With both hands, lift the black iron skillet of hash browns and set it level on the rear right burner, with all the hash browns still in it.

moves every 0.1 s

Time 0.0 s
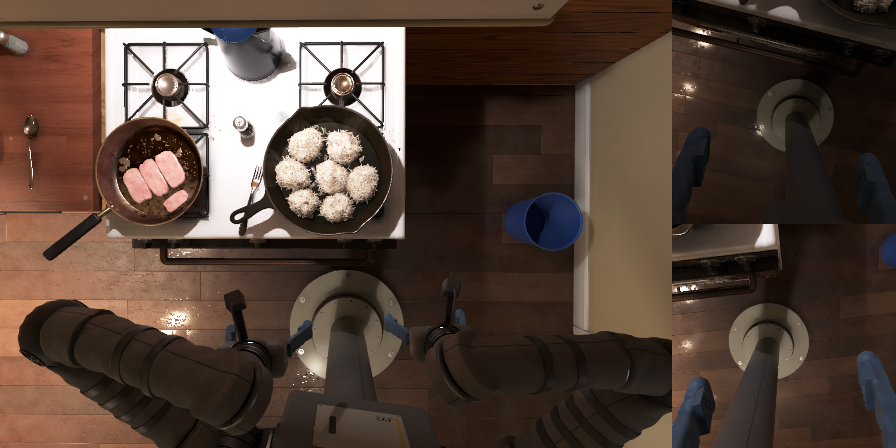C591 R543701199500600500600500506124e623656191 L470687197500600500600500506124e393655205

R500500500500500500497 L500500500500500500497
R499502502501501500500 L498502505
R498504506502501501490 L496506513501500499490
R496508513503503501500 L492511524502501498500
R494511518505504502491 L488515534503501497481
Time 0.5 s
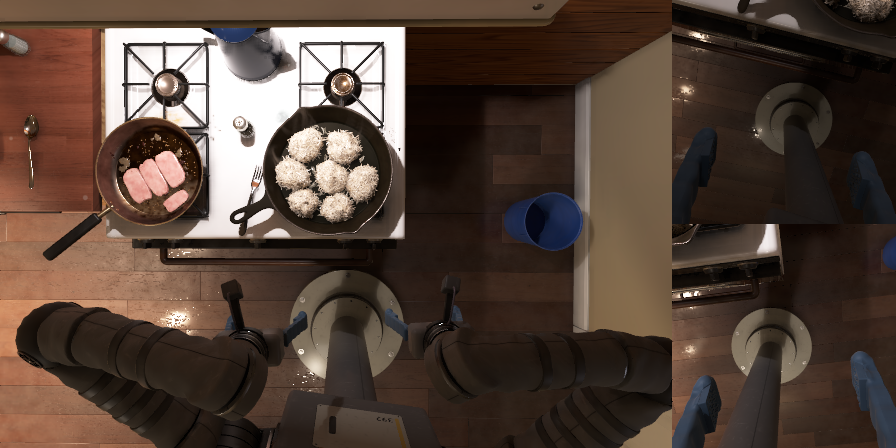C591 R542702201499600502600501505114e623657192 L468689201501600501600499506114e391657204

R492514523506505502500 L486519543504501496500
R490516526508506503491 L484522549504501495491
R490518529509507503500 L483524553505501495500
R490519530509507504489 L483525555505502495489
R490519530510507504500 L483526555506502495500
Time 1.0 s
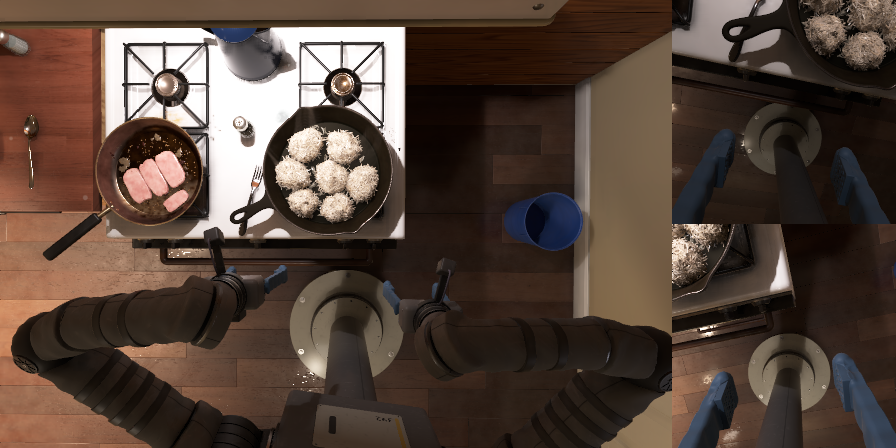C591 R538710214495599514600505495085e622661195 L461699224509599506600491503085e382666198

R490519530510508504489 L484526555506502495489
R490520531511508504500 L484527555506501494500
R490520532511509504487 L485527555507501494487
R490521533512509505500e496520508 L486528555507502493500
R490521533513509505485e496522508 L487529555508502493485
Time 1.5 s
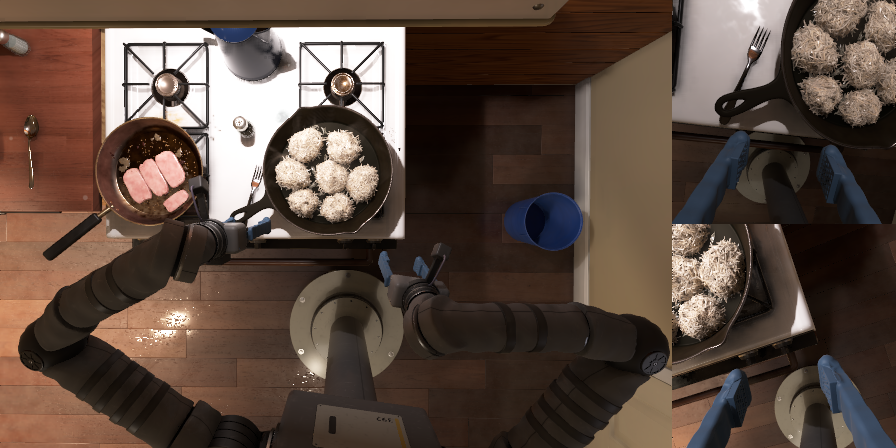C591 R533719228493595530598513483055e620668198 L454711248518597514598481500055e378675195

R491522534514510505500 L488530555508502492500
R491523534514511505486 L490531554508502492486
R491524535515512506500 L492531551509502491500
R492524535516512506500 L495531548509502491500
R494523533516512506500 L498530543510502491500
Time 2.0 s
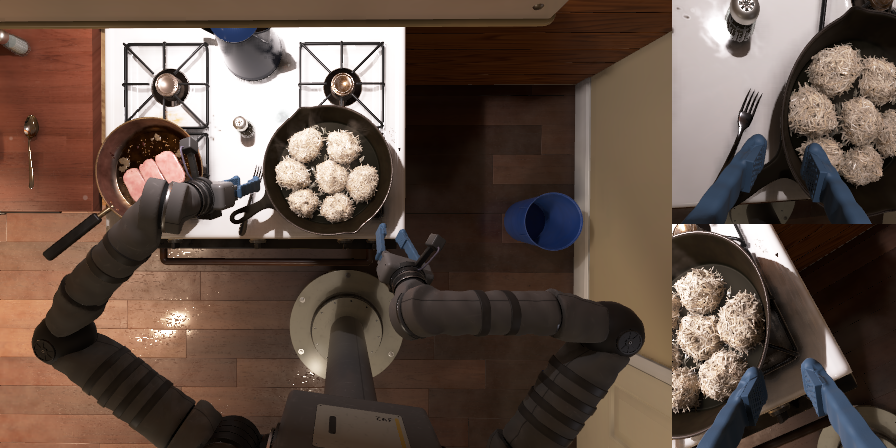C591 R530729243493586551592526471032e618677201 L450725270531592523595470494032e376684195

R495522531516512506500e491507506 L501529538509503490500
R496520527516512506500e490498506 L504526530509503491500
R497518524515511505500e489491506 L505522523508502491500
R498514518512509505500e487485506 L507517516507501493500
R499511514509507504500e486476504 L506513511506501494500
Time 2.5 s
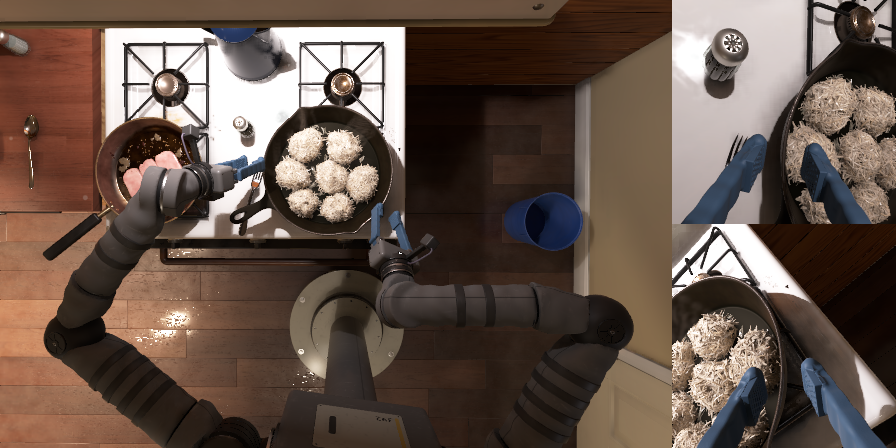C591 R528737254496572569584540463032e613677204 L452735282542585531591460486032e376691194

R500506509506505502500e488475503 L505508506504501496500
Re492484501
hold
hold
R500500500500500500500 L500500500
hold
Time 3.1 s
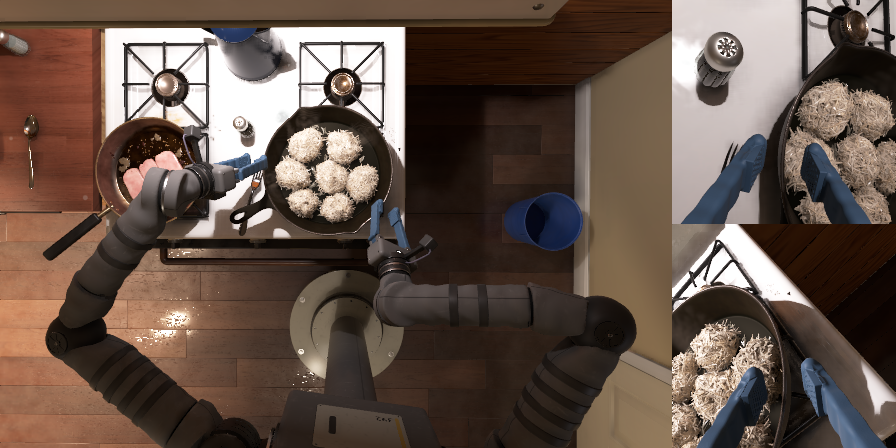C591 R528738255498569572582542462032e610671205 L453737282545583533589458485032e376693193

R500506505e499501501 L504507502
R500514514e497503502 L509516506
R499522523e494507504 L515527510
R499527528e492510506 L518532513
R499525525e492510505 L517530511
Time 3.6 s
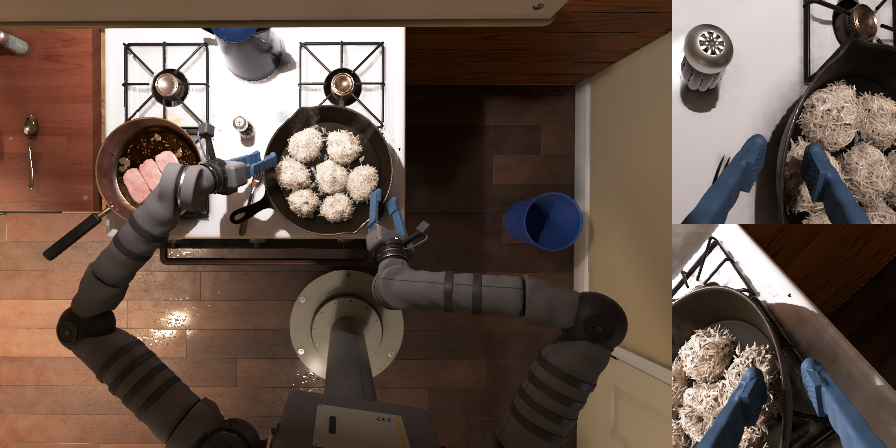C591 R528746263498570572582542462032e608673206 L458746286545583533589458485032e378696197

R499518519500500500468e494508504 L512522509501500500468
R499510511e497505502 L507514505
R500506506e499503501 L504507503
hold
hold
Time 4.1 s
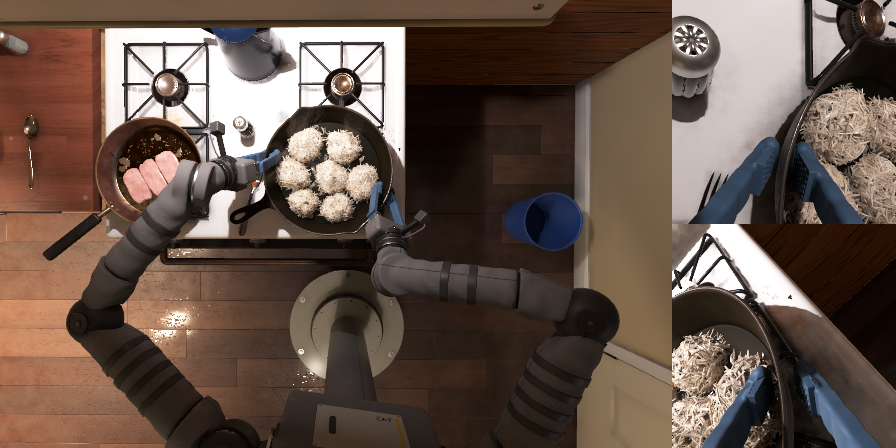C591 R527750268498570572582542462007e606675207 L461750288545583534589458484005e381699199

hold
hold
hold
hold
R500495500500501501500 L499495500
R500490499 L499490500
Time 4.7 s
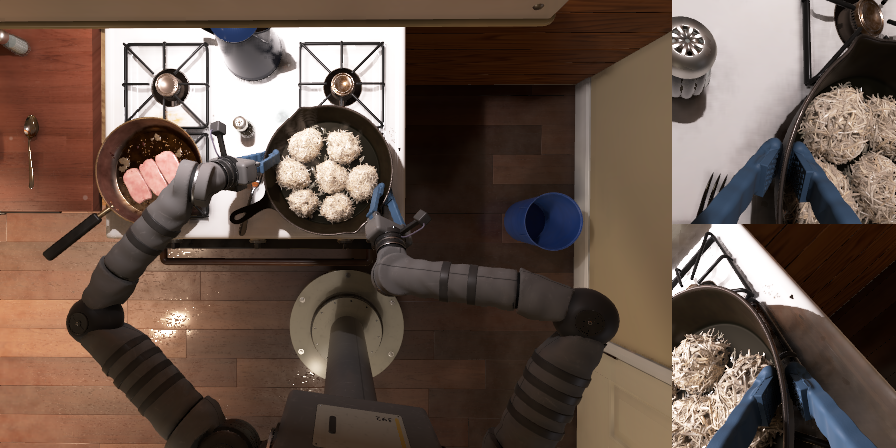C591 R527750268498570572583541463004e606675207 L461750288545583534589458483004e381699199

R500482500 L499482500
R500473500 L499473500
R500468501 L499467501
R500470500 L499469501
R500476498 L498474500
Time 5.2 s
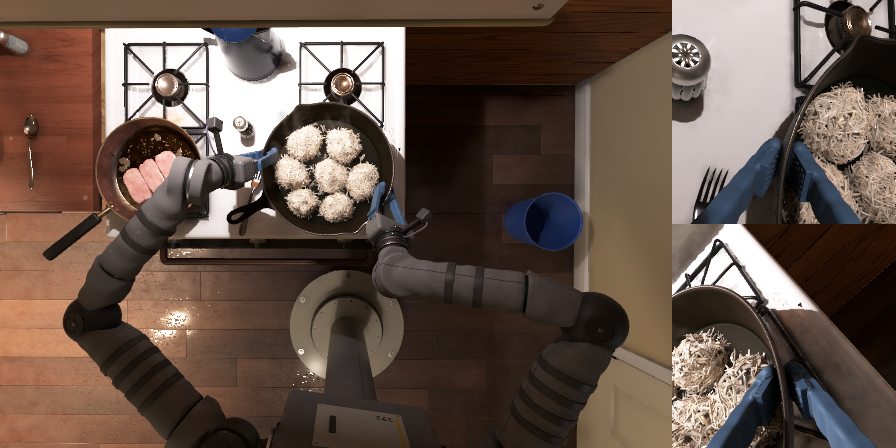C591 R527742268498570571583541462004e607670206 L461743288545583533589458483004e381696200

hold
L498487499500498499500
hold
hold
R502492505501500501500 L499490504
R503490512 L500488509500497499500
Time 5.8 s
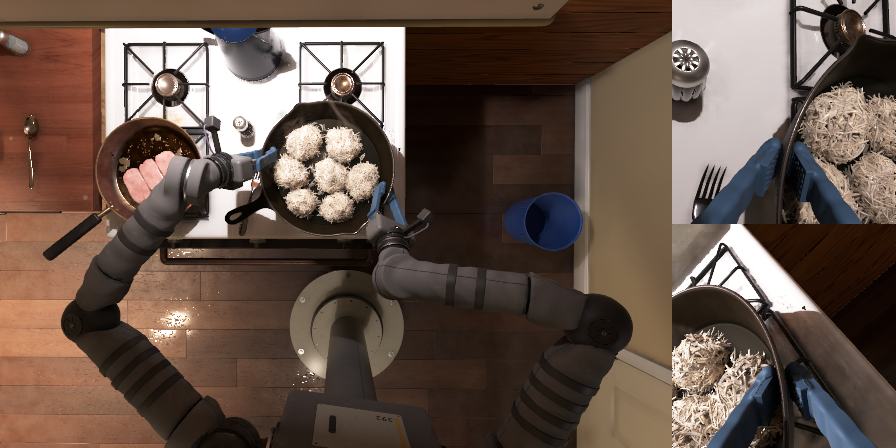C591 R527740268497570571583541463004e607669205 L461741288545583533589458484004e381695200

R505487522501499501500 L501485516500496499500
R506486528501498501500 L501484521501494499500
R508485537502496501500 L502483526501493499500
R509485544502496501500 L503483531501492500500
R510485551502495501500 L504484536501492500500
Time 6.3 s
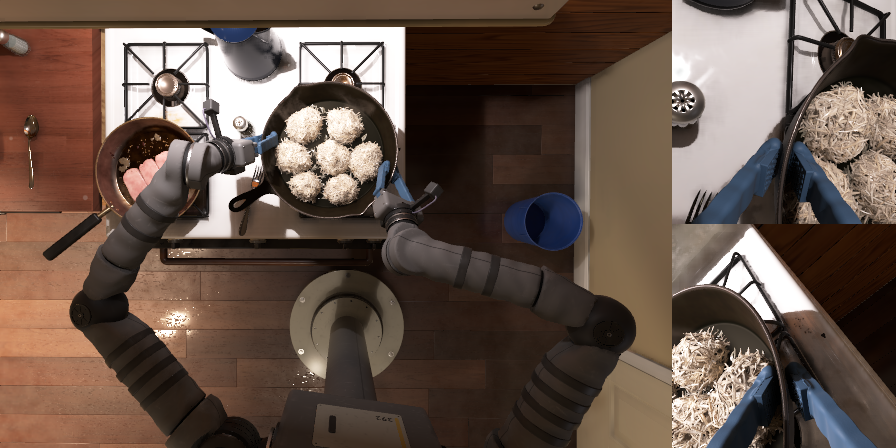C591 R529737281493570571585541468004e609670205 L462738297543583535590458489004e387694206

R510485554502495501500 L504485539501491500500
R510487556502494501500 L504487539501491499500
R511489557502494501500 L505488540501491499500
R511490558502494501500 L505490540501491499500
R510492558502494501500 L505492540501491500500
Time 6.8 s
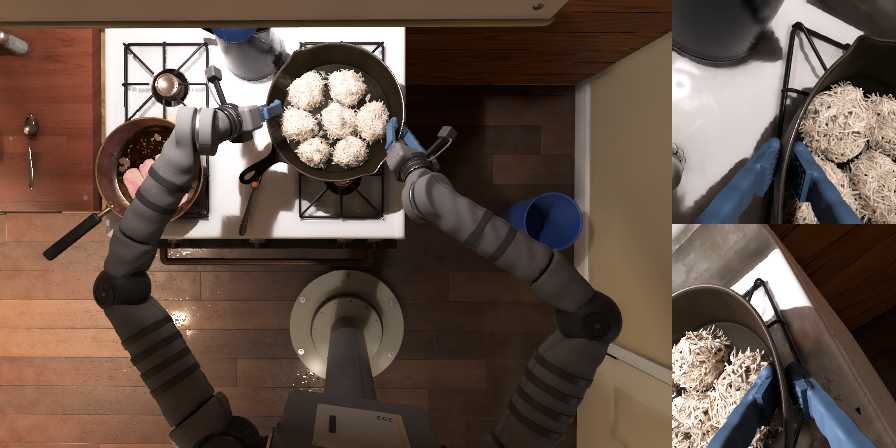C591 R533735306485571569588541477004e606675207 L465735315539583539591458499004e400692216

R510495558502494501500 L505495539501491500500
R510499556502495501500 L505500538501491500500
R509506551503496500500 L505506534501491500500
R508512543503497500500 L504513528501492500500
R506518529503498500500 L502518519
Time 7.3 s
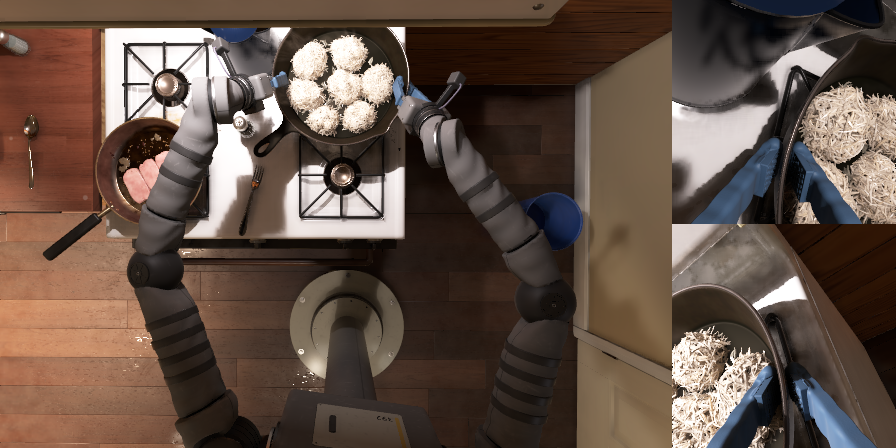C591 R537739329477571567590541486004e592685213 L467739331534583543590458509004e416692225

R504520517 L501521511501496499500
R503517508 L500518504
R502513503 L499513501
R502508501501501501500 L499507499
R501504500 L498504499
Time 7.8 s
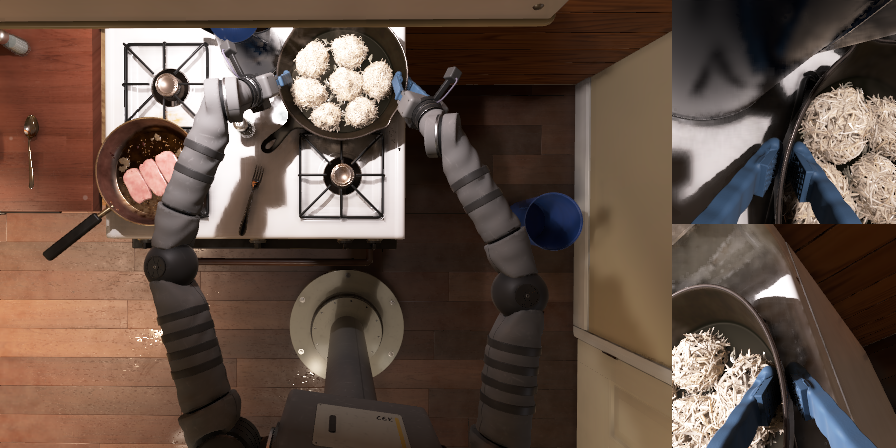C591 R537749334477570567590541488004e585692214 L468750334534583545590458510004e420697226

R501502500 L498502498
R501505501501501501522 L499505500500498500522
L499504500500498500500
R501504501
hold
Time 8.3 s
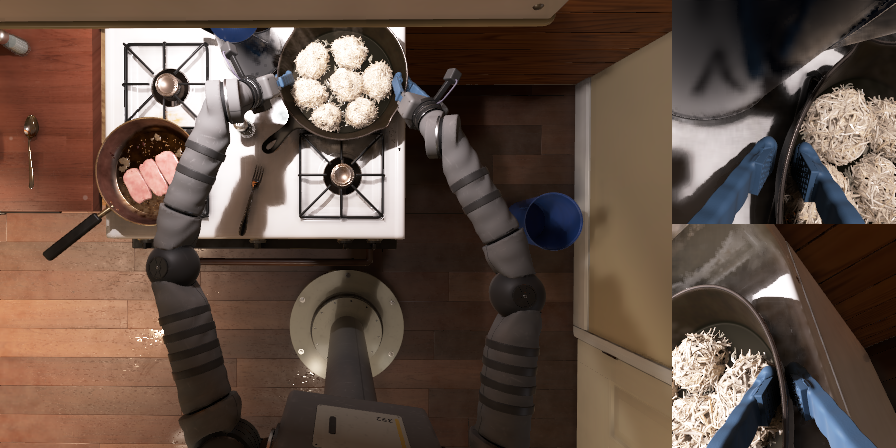C591 R538750334476569568590542489004e585693214 L468751335533583545590458511027e420698226

L500503499
hold
R499501499
hold
hold
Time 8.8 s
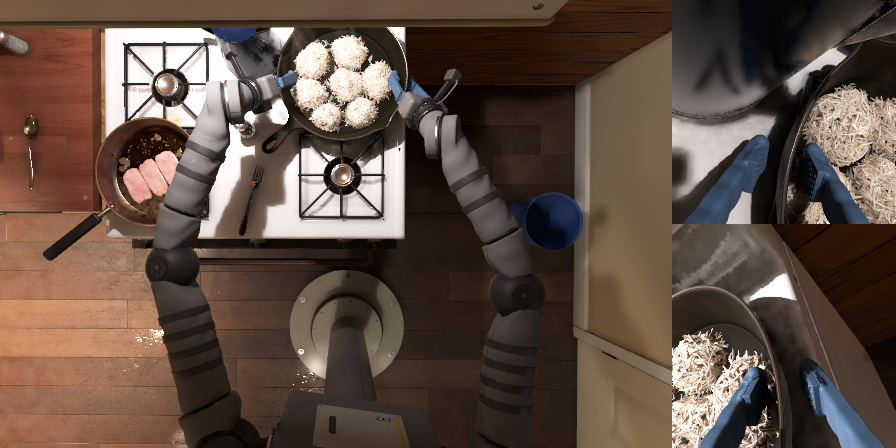C591 R538751334476569568590542488028e585694214 L468751334533583545590458512028e420698226

hold
R501495495 L498494496
R503489489 L495487492
R505481481 L491477487
R507476475 L489471482
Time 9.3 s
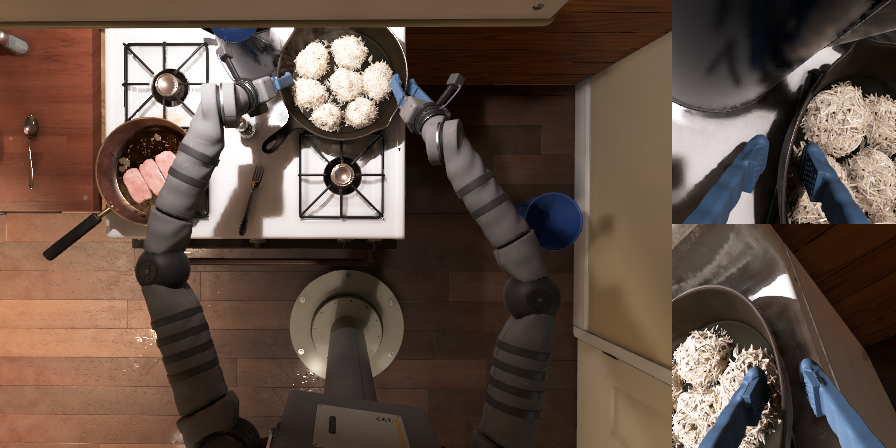C591 R539746330477569568590542488028e591691213 L466746331533583545590458512028e416697224

R508469468 L487464477
R508465462 L486459471
R506462459499500500500 L486457468e465485482
R504462458 L487458465
R502464460 L489461466
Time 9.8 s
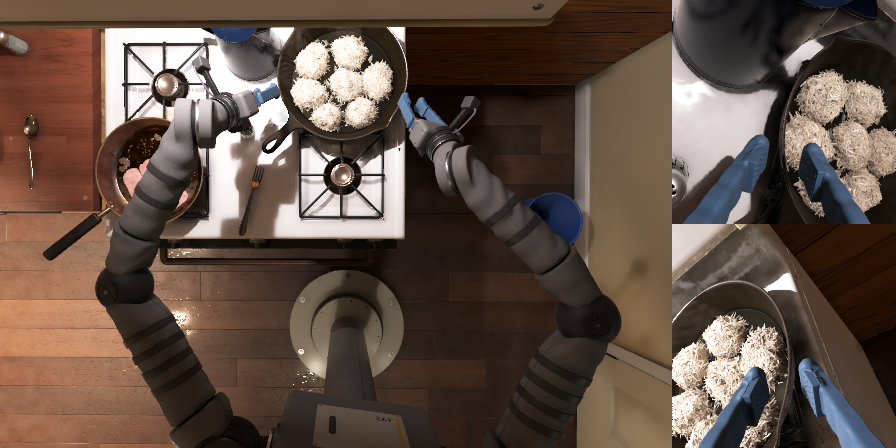C591 R541731314477569569590542488028e608678206 L460729318533583546590458512028e401690217

R501467463 L491465467
R500473469 L494471472
R499479476 L495478477
R499488485 L497487486
hold
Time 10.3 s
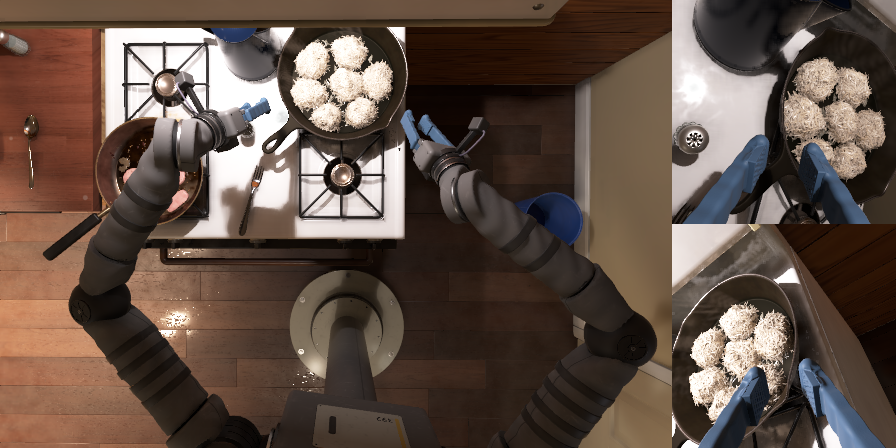C591 R541721303477569568590542488028e616669200 L457718308533583546590458512028e392685211

R500499498 L500499499
hold
hold
hold
hold
